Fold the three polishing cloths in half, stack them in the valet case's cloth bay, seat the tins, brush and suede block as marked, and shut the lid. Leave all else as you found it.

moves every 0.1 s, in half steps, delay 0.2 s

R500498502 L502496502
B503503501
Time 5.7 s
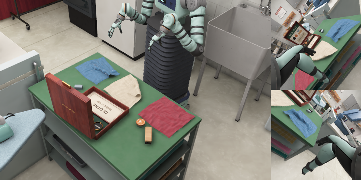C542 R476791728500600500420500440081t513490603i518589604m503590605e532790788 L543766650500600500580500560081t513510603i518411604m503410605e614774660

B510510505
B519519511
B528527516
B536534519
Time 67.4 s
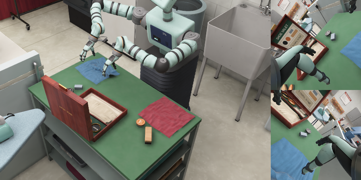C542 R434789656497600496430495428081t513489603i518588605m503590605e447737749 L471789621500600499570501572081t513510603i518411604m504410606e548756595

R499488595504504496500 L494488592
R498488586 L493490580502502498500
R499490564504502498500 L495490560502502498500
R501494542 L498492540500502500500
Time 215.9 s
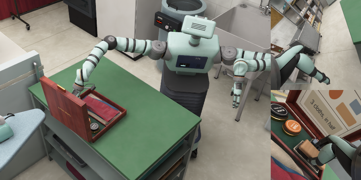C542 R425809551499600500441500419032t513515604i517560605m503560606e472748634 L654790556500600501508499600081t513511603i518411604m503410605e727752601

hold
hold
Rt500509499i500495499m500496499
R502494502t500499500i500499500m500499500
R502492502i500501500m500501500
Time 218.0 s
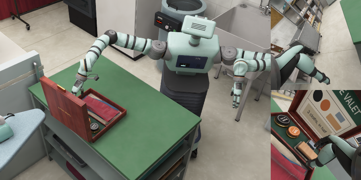C542 R430795557499600500441500419051t512507605i518570605m503571606e472744644 L654790556500600501508499600081t513511603i518411604m503410605e727752601

R502456504e500462498 L501458506e497462508
R502446504498500500500e500458496 L501448506e497456508
R502444504e500458496 L502444502e497454508
R504456500e499464494 L502456500e497462506
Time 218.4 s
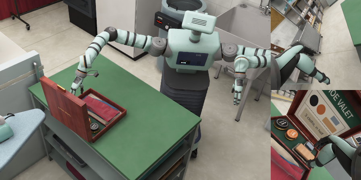C542 R430788557500600499441499419051t512507605i518570605m503571606e472739645 L654783557500600500508500600081t513511603i518411604m503410605e727746603

R502462498e498470496 L502464500e497466506
R502464500e498474496 L502466500e497468506
R502466502e498476498 L502466502e497470506
R502466502e498476496 L502468502e497470506
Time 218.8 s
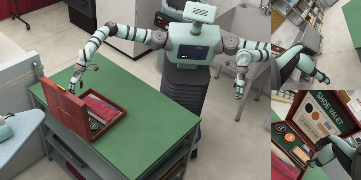C542 R430777558500600499441499419051t512507605i518570605m503571606e472729645 L654772557500600500508500600081t513511603i518411604m503410605e726735605

R502466502e498476496 L502466502e498468504
R502464500e498478496 L502464502e498468504
R502462502e498476496 L502462500e495464506
R502466500e499480494 L502466500e496466504
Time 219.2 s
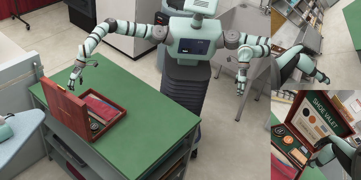C542 R430770557500600499441499419051t512507605i518570605m503571606e472723645 L654765557500600500508500600081t513511603i518411604m503410605e726727607

R502470500502500500500e499484492 L502472500e496470504
R502480500e499486494 L502482500e496474502
Re499498494 L502494500502500500500e498488500
hold
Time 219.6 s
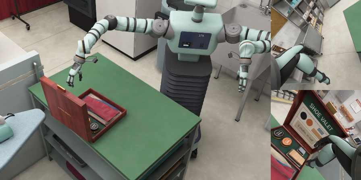C542 R430764557500600500441500419051t512507605i518570605m503571606e472719644 L654759556500600500508500600081t513511603i518411604m503410605e725720608

hold
R502492500
hold
R504492502t500504500i500497500m500496500 L502494504
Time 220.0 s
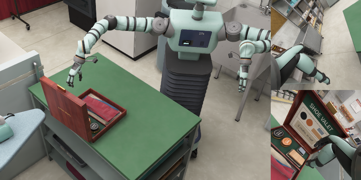C542 R430765557500600500441500419051t512507605i518570605m503571606e472719644 L654760556500600501508499600081t513511603i518411604m503410605e725720608

R508490499498506504500t500505500i500495500m500495500
R515486494493512507500t500505500m500494500
R524480487489518511500t500501500i500499500m500499500
R528474481486524515500t500506499i500496499m500498499
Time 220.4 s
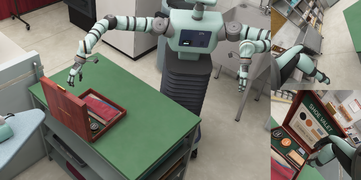C542 R431764556497600498437497422042t513511605i518566605m503566606e472718645 L654759556500600501508499600081t513511603i518411604m503410605e725720608

R529472477484526516500t500502500i500499500
R527472473484526516500t500504500i500496500m500497500
R521468470482522518500t500499500i500501500m501500500
R516462466481518522500
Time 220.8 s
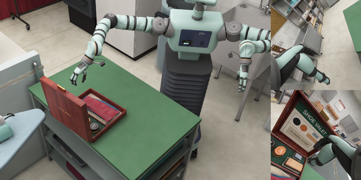C542 R436759551486598490426483435037t513515604i518564605m503565605e472717645 L654759556500600501508499600081t513511603i518411604m503410605e725720607

R509454457479510524500m500501500
R499450452479502528500
R493450451479500530500
R487448450481500528500
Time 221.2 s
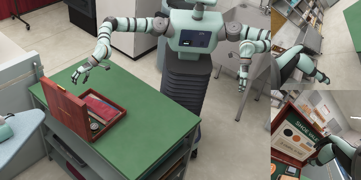C542 R437751541468592478425461447038t513514604i518565605m504565605e473719640 L654759556500600501508499600081t513511603i518411604m503410605e725720608

R478442447486500519500
R468442448493500509500
R462456447
R461476451
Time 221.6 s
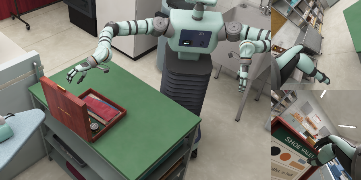C542 R433739529453582468432443453039t513514604i518565605m503565605e475723631 L654759556500600501508499600081t513511603i518411604m503410605e725719608

R468490462
R477498475
R489498489
R498496500
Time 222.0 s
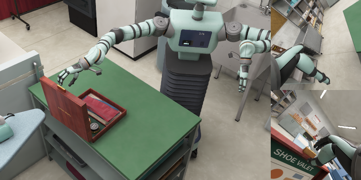C542 R425735519453582468433443453039t513514604i518565605m503565605e482724616 L654760556500600501508499600081t513511603i518411604m503410605e725719608

hold
hold
hold
R502498502
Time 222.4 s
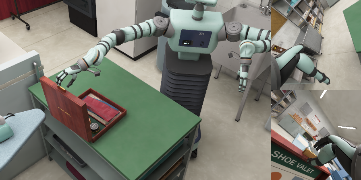C542 R424735518453582467433442453039t513514604i518565605m503565605e484724613 L654759556500600501508499600081t513511603i518411604m503410605e725719608

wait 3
R502496504
hold
hold
R502500502
R498512498
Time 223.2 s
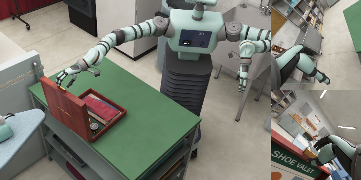C542 R424735518453582467433442453039t513514604i518565605m503565605e484724613 L654759556500600501508499600081t513511603i518411604m503410605e725719608

R496522498
R503526506
R510522519502500496500
R518506536503500494500
